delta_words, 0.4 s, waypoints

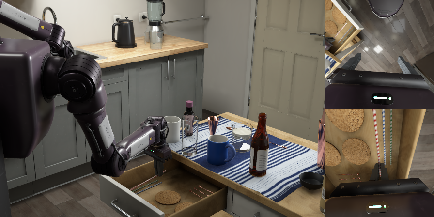R -10 813 1500, 6 100 6, -68 -1 74, 5. L -361 533 1504, 0 100 0, -100 0 7, 110. Camera 882, 0 34 94, 100 -1 0

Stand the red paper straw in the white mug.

R right 11 up 144 away 29 tipaway 15 ccw 9 tipright 14 open 1 L right 0 tipaway 0
